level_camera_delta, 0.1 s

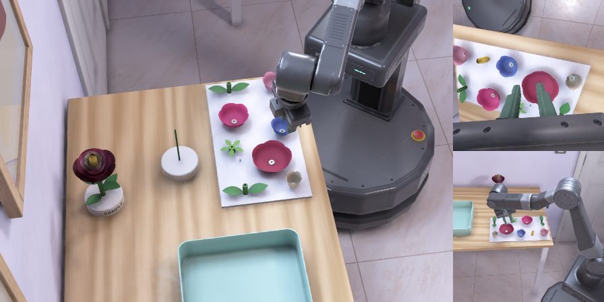R 89 1334 1115, -2 97 22, 36 21 -91, 24. Camera 1477, -3 79 61, 100 4 0

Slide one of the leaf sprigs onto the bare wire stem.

R478507491492525489500
